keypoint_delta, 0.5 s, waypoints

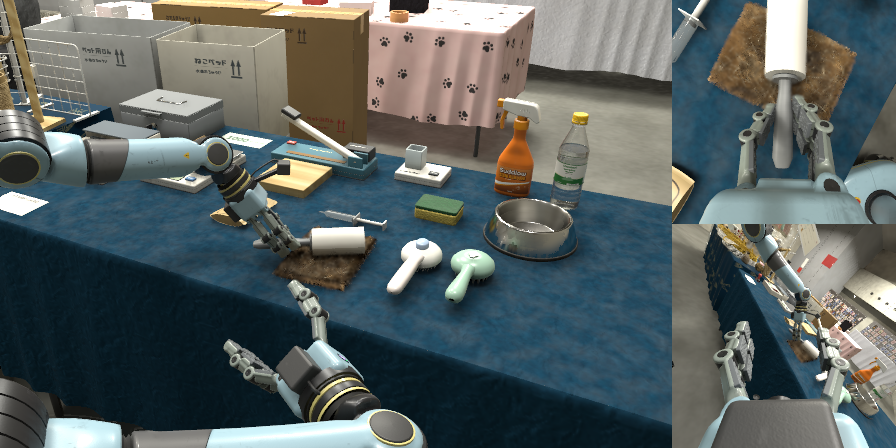R -80 441 572, -52 -1 86, 66 -63 40, 80. L -93 612 1032, 59 81 0, 3 -1 -100, 20. Camera 646, 0 48 88, 100 0 0

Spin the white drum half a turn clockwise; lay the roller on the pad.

R500500500 L501502499499501472498501526
